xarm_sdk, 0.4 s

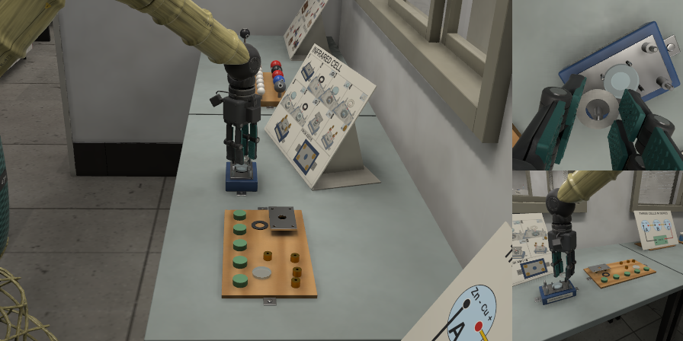R 732 160 94, 0 0 -100, 72 69 0, 33. Camera 681 -1275 728, 5 90 -43, 100 -5 2
arm.set_servo_cartesian([731.8, 160.2, 94.3, 179.8, 0.1, 133.8])
arm.set_gripper_position(251)

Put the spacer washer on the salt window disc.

arm.set_servo_cartesian([732.9, 188.2, 88.6, 179.5, 0.1, 133.8])
arm.set_gripper_position(230)
